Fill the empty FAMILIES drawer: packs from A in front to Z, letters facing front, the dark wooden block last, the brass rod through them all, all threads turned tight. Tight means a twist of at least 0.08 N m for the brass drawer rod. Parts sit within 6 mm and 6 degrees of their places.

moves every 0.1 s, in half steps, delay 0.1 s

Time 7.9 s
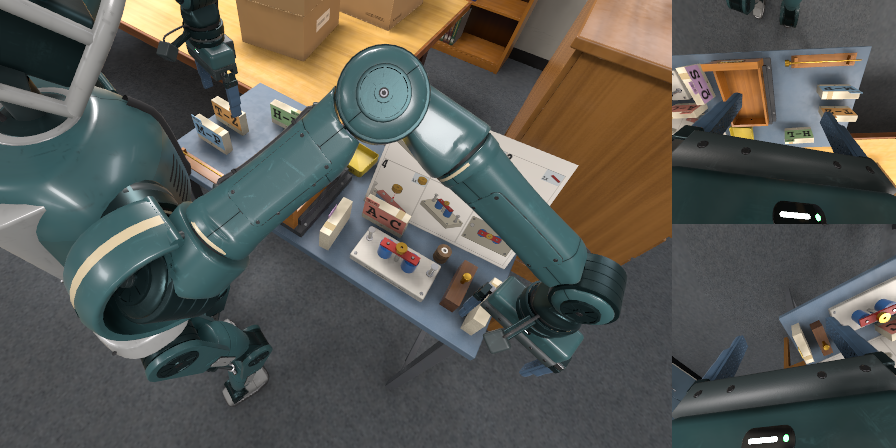C557 R569635284500600501435500576110e510551320 L442619405500600500434500575110e383574450

R499500492496498501500
R498500484494496501500
R495500477490496502500
R495502467487496504500e506520511
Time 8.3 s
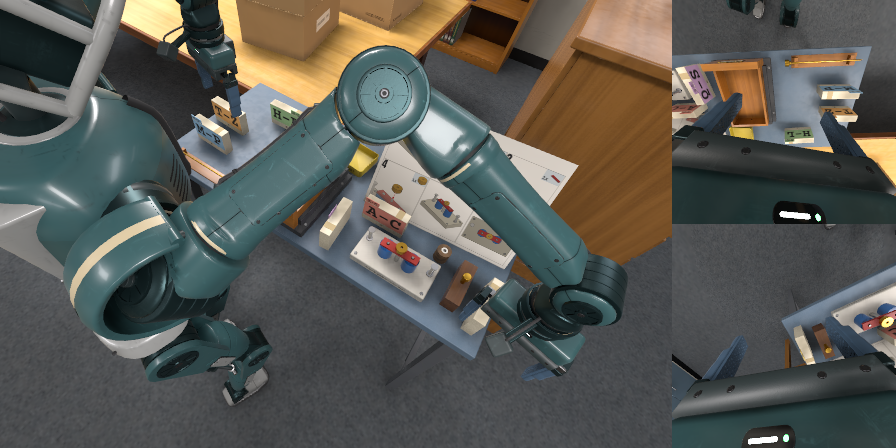C557 R569635281499600498434502575110e511552320 L442619405500600500434500575110e383574450

R494500461483492505500e510526516
R493496454481490505500e510526516
R492492448479490507500e510528516
R491488442474488510500e510534516
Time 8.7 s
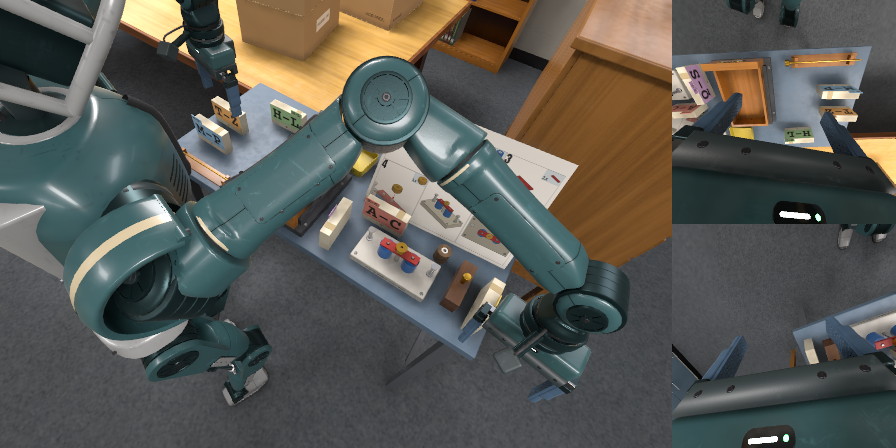C557 R568635272496599485430508571110e512556323 L442619405500600500434500575110e383574450

R489484438470486512500e509540520
R490478436468484513500e509546522
R488468435465484517500e509550522
R487460437463482519500e509554522
